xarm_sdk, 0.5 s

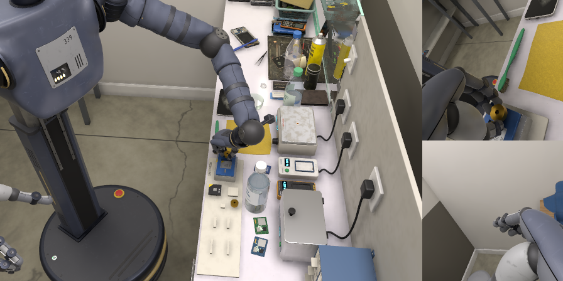R 459 -372 500, 76 36 -54, 45 -89 3, 96, tips 15 -12 123, 21 106 124, 4 106 125, -13 107 122, -28 104 102. L 443 271 57, 0 -1 -100, 97 -23 0, 15, tips 12 -33 124, 24 -65 126, 6 -60 125, -10 -43 56, -22 -42 51. Base. Camera 896 -499 1097, -38 56 -74, 83 56 1
right.set_servo_cartesian([459.4, -372.1, 499.7, 176.5, -57.4, 29.7])
right.set_gripper_position(850)
right.move_thumb(14.9, -12.0, 123.1)
right.move_index(21.1, 105.6, 124.2)
right.move_middle(3.9, 106.3, 125.3)
right.move_ring(-12.5, 106.7, 121.6)
right.move_little(-28.1, 104.4, 102.2)
left.set_servo_cartesian([442.7, 270.7, 56.9, -179.8, 0.4, 76.5])
left.set_gripper_position(130)
left.move_thumb(11.9, -32.7, 124.0)
left.move_index(24.4, -64.6, 125.8)
left.move_middle(6.2, -60.0, 124.6)
left.move_ring(-10.5, -42.8, 55.8)
left.move_little(-22.1, -42.0, 50.8)
base.move(0.0, 0.0, 0.0)

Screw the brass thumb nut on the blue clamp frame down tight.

right.set_servo_cartesian([459.7, -371.9, 499.6, 176.5, -57.3, 29.7])
left.set_servo_cartesian([443.2, 272.0, 56.6, -179.9, 0.3, 76.7])
left.set_gripper_position(212)
left.move_thumb(11.7, -27.2, 124.2)
left.move_index(24.7, -69.7, 126.0)
left.move_middle(6.3, -65.4, 124.6)
left.move_ring(-10.7, -43.1, 55.7)
left.move_little(-21.7, -41.9, 50.7)
base.move(0.1, 0.1, 0.0)
